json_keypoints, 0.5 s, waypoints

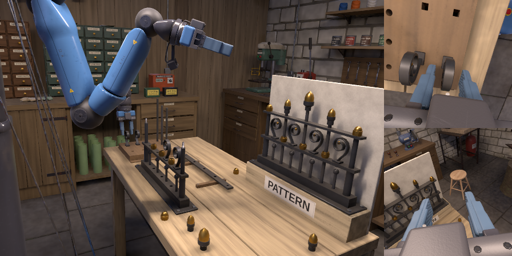R 491 -496 577, 79 -54 -29, -56 -83 0, 54. L 461 413 112, 0 -16 -99, -100 0 0, 40. Base. Camera 28 -1182 573, 45 85 -25, 89 -46 3
{"right": {"points": [395.7, -431.2, 611.1, 511.4, -465.3, 576.4, 469.9, -526.4, 576.6]}, "left": {"points": [461.2, 433.2, 230.1, 430.9, 413.5, 111.8, 490.8, 413.3, 111.6]}, "base": [0.0, 0.0, 0.000]}

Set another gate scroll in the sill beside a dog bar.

{"right": {"points": [395.7, -431.2, 611.0, 511.5, -465.3, 576.4, 470.0, -526.4, 576.5]}, "left": {"points": [461.3, 433.1, 229.8, 451.0, 413.4, 111.5, 471.0, 413.4, 111.4]}, "base": [0.1, -0.1, 0.000]}
